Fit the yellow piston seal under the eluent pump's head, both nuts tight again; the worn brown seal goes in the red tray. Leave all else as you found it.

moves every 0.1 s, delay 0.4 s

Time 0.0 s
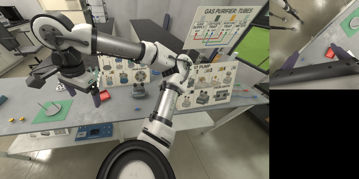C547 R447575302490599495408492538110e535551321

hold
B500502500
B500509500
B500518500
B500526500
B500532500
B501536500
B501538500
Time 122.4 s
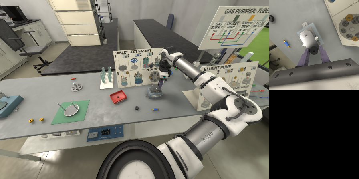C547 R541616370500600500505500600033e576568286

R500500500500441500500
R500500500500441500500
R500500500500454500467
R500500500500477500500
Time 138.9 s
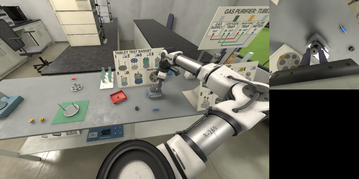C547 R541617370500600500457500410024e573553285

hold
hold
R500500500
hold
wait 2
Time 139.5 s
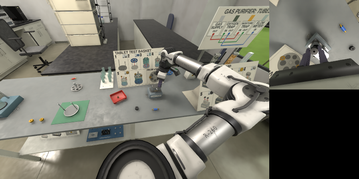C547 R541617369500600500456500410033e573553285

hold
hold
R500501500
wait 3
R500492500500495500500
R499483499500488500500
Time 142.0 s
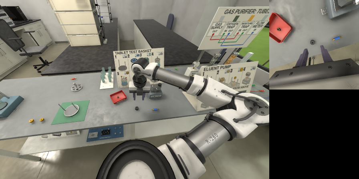C547 R501618335500600500599500510042e576564285

hold
R500500500
hold
hold
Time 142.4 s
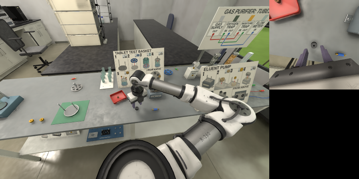C547 R499632334500600500583500556042e576573287

R500509501
R499519501
R499522501
R500518501
R500511500
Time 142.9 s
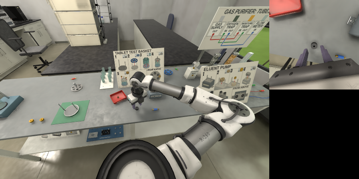C547 R499633334500600500581500558042e576574287

R500504500
hold
R500499500500500500460
R500500500500500500460
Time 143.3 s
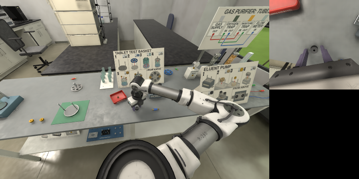C547 R499641334500600500581500558042e576578287

R500500500500500500460
R500500500500500500463
hold
hold
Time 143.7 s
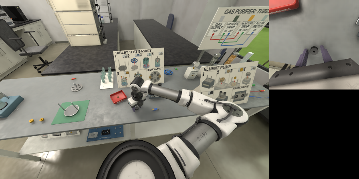C547 R499642334500600500581500558042e576578287

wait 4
R500492500500498500500
R500481500500492500500e500495499
R500469500500477500500
R501461500500462500500
R501455501500453500500
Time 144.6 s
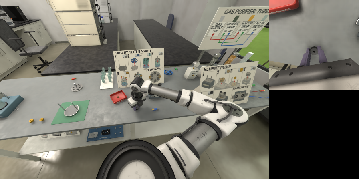C547 R499642334500600500581500558024e576578287

R503456503500449500500
R507462508499448500500
R512469514499448500500e499487499
R518478521500448500500e499490499
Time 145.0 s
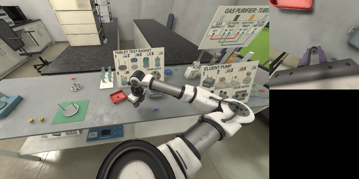C547 R499630334500600500559500580024e576573287

R524485527500448500500e499486497
R529493532500448500500e499495500
R531496536501448499500e499504504
R532499537501448500500e498512508
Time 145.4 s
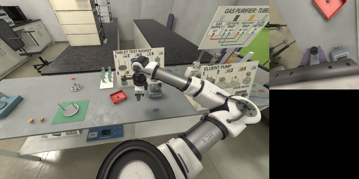C547 R502613337500600500489500599024e576568286

R532499536501448499500e497498505
R531501535501450499500e495494507
R528503532501456499500
R518511521500471500500
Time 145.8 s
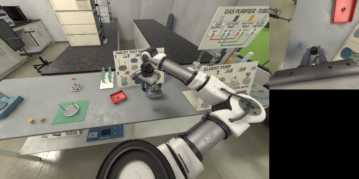C547 R513609351499600500424500565024e575567287

R509515510500486500500
R502511503501495499500
R500504500
hold
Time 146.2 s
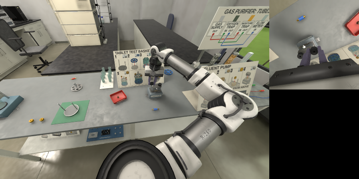C547 R526609365500600500400500501024e574567290

hold
R500503500
R500505500
R500507500
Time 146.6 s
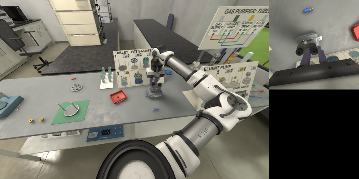C547 R528614368500600500401500488024e574570291

R500506500
hold
hold
R500501500500525500500
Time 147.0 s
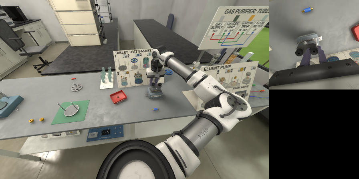C547 R528615368500600500401500488024e574570291

R500501500500549500500
R500501500500560500500
R500501500500561500500
R500501500500562500500
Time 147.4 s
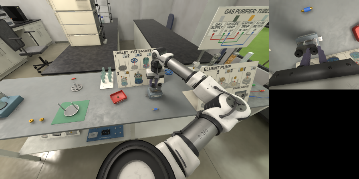C547 R528616368500600500401500488024e574571291

R500501500500562501500
R500501500500561501500
R500501500500561500500
R500501500500561500500
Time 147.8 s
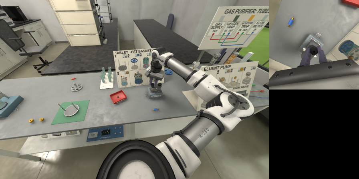C547 R528616368500600500421500561024e574568290

R500501500500562501500
R500501500500562500500
R500501500500561500500
R500500500500561500500
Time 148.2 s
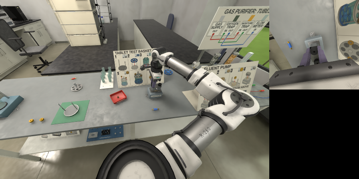C547 R528616368500600500498500600024e573564290

R500500500500561500500
R500500500500562501500
R500500500500561501500
R500500500500561501500
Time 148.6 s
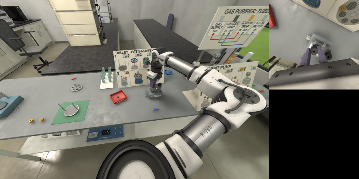C547 R528616368500600500576500565024e573559289

R500500500500561501500e498495500
R500500501500562500500e500501501
R500500501500562501500
R500500501500561501500e501502500
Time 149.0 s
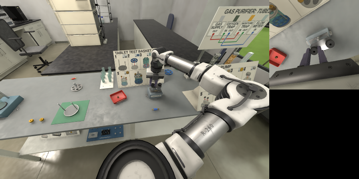C547 R528616368500600500598500481024e571554288

R500500501500561500500e500502501
R500500501500561500500
R500500501500558500500
R500500501500537500500
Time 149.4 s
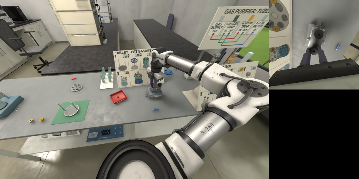C547 R528616368500600500547500412024e570552288

R500500501500514500500
hold
hold
R500500501500500500510
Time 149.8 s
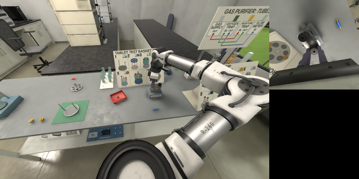C547 R528616368500600500463500407024e570549288

R500500501500500500509
hold
hold
R500500500500495500500
R500500500500475500500
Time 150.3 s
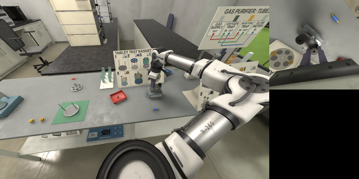C547 R528616368500600500451500413024e569548288

R500500500500453500500
R500500500500441500500
R500500500500439500500
R500500500500439500500
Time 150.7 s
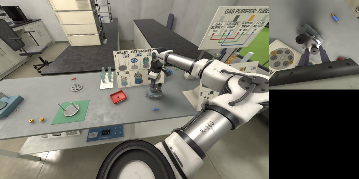C547 R528616368500600500453500412033e569548288

R500500500500439500500e505518502
R500500500501439500500
R500501500500438500500
R500500500500438500500
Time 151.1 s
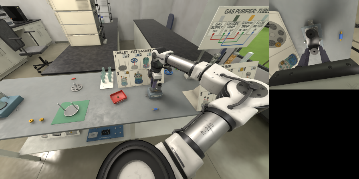C547 R528616368500600500528500404033e571554288

R500500500500439500500
R500500500500439500500
R500500500500439500500
R500500500501439500500
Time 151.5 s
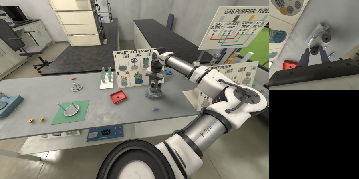C547 R528616368500600500592500461033e573560289

R500501500500439500500
R500500500500438500500
R500500500500438500500
R501500499500439500500
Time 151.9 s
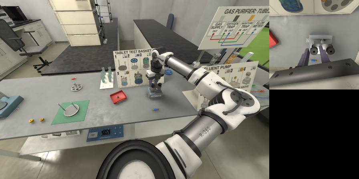C547 R528616368500600500588500547033e573564290

R500500500500439500500
R500500500500439500500
R500500500500439500500
R500500500500439500500e500510502
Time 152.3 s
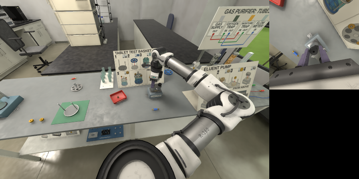C547 R528616368500600500519500598033e574568290

R500500500500438500500
R500501500500438500500
R500500500500443500467
R499500500500464500500
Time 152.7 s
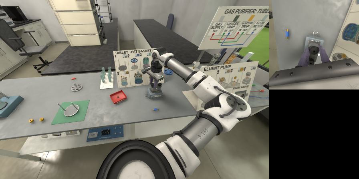C547 R528616368500600500436500577033e574571291

R500500500500486500500
hold
R500500500
hold
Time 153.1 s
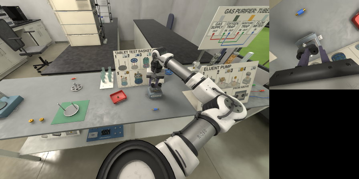C547 R528616368500600500400500500033e574574291

hold
hold
R501500500500504500500
R500500500500524500500e501487496
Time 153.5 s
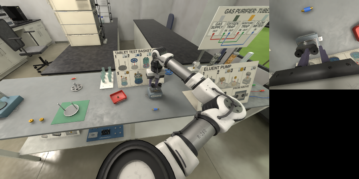C547 R528616368500600500401500488033e574574291

R500500500500547500500e500480496
R500500500500559500500
R500500500500561500500
R500500500500561500500
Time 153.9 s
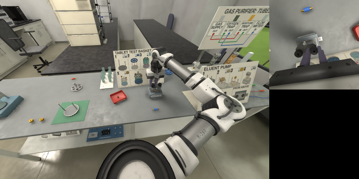C547 R528616368500600500401500490024e574574291

R500500500500562500500
R500500501500562500500
R500500501500561500500
R500500501500561500500
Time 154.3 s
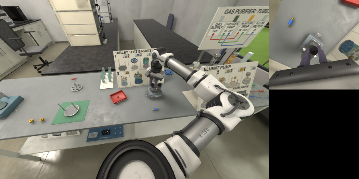C547 R528616368500600500421500561024e574568290

R500500501500561500500
R500500501500562500500
R500500501500562500500e498493500
R500500501500561500500
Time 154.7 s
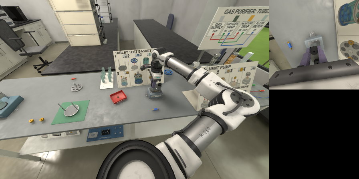C547 R528616368500600500498500600024e573564290

R500500501500561500500
R500500501500561500500
R500500501500562500500
R500500501500562500500
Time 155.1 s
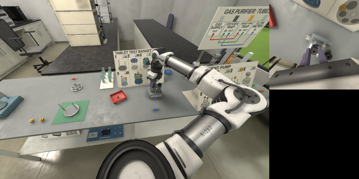C547 R528616368500600500577500564024e573560289

R500500501500561501500
R500500501500561501500e498494500
R500500501500561500500e501504501
R500500501500561500500e502506501
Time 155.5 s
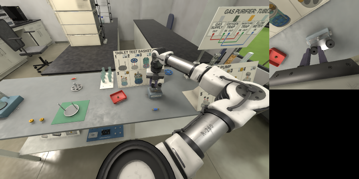C547 R528616368500600500598500481024e571555288

R500500501500562500500
R500500501500562500500e500502501
R500500501500557500500
R500500501500537501500
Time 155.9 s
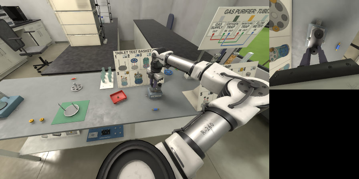C547 R528617368500600500547500412024e571552288

hold
hold
R500500501500500500500
hold
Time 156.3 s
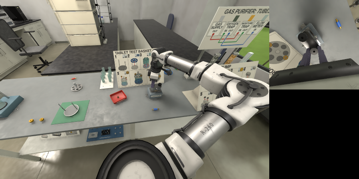C547 R528616368500600500463500407024e570552288

hold
R500500501500499500510
R500500501500499500509
hold
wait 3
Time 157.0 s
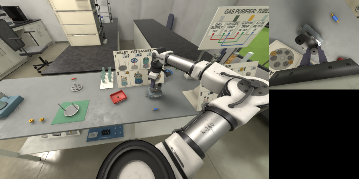C547 R528616368500600500451500413024e570551288

R500500500500496500500e502504500
R500500500500475500500e503509501
R501500499500453500500
R500500500500441500500
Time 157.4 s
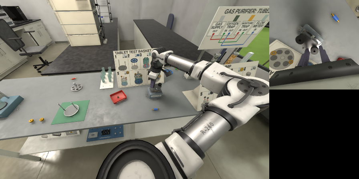C547 R528616368500600500452500412033e570551288

R500500500500439500500
R500500500500439500500
R500500500501439500500
R500500500501439500500
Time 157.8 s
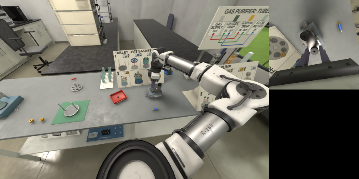C547 R528616368500600500495500400033e571554288

R500500500500439500500e503516502
R500500500500438500500
R500501500500438500500
R500500500501439500500
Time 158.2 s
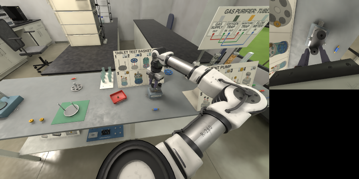C547 R528616368500600500574500433033e572559289

R500500500500439500500
R500500500500439500500
R500501500500439500500
R500500499501439500500
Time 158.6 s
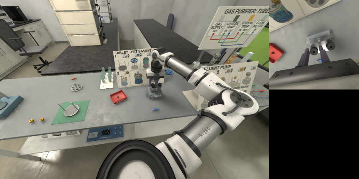C547 R528616368500600500599500516033e573565290

R500500500501438500500
R500500500500438500500
R500500500500439500500
R500500500500439500500
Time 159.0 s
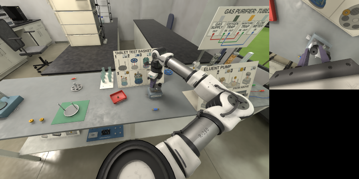C547 R528616368500600500550500586033e574568290

R500500500500439500500
R500500500500439500500
R500500500500438500500e500495499
R500500500500438500500
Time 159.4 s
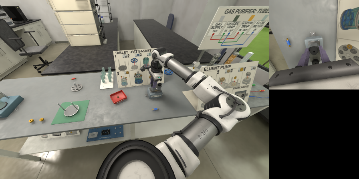C547 R528616368500600500464500593033e574571291

R500500500500443500467
R500501500500464500500
R500500500500486500500
hold
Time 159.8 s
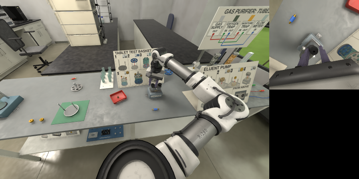C547 R528616368500600500405500531033e574572291

R500499500500504500500
R500499500500525500500
R501499500500547500500
R501499500500559500500
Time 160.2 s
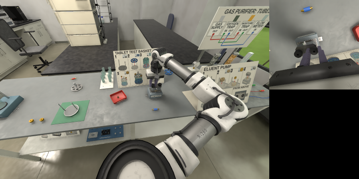C547 R528617368500600500401500488025e574572291

R500499500500561500500
R500499500500561500500
R500499500500562500500
R500499500500562500500
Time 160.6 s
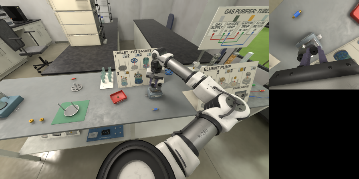C547 R528617368500600500405500532025e574571291

R500499500499561500500
R500499500499561500500
R500499501499562500500
R500499501500562500500
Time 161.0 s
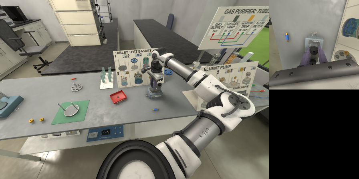C547 R528617368500600500466500594025e574568290

R500499501500561500500
R500499501500561500500
R500499501500561500500
R500499501500562500500
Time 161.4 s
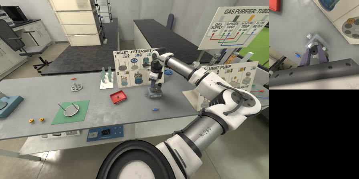C547 R528617368500600500551500586025e573564289

R500499501500562500500
R500499502500561501500
R500499502500561501500
R500499501500561500500e498495500
